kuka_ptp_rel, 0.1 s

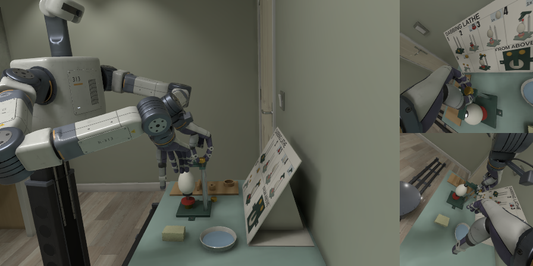R joints 55 48 -51 91 98 -81 -57, 532 -204 1032, 0 0 -100, -2 100 0, 96, tips 15 -12 123, 21 106 124, 4 106 125, -13 107 122, -28 104 102. L joints 75 8 -86 88 44 -112 120, 557 10 1016, 0 0 -100, -67 -74 0, 17, tips 15 -31 124, 24 -62 125, 7 -63 125, -10 -42 56, -22 -42 51. Torso joints 800. Base. Camera 853 -913 1340, -30 93 -24, 95 29 -6

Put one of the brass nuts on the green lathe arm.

R: PTP_REL {A1 -0.07, A2 0.02, A3 -0.01, A4 0.03, A5 -0.02, A6 0.07, A7 -0.03}
L: PTP_REL {A1 0.04, A2 0.04, A3 -0.67, A4 -0.03, A5 0.22, A6 0.52, A7 0.45}
L: GRIP(2.7)
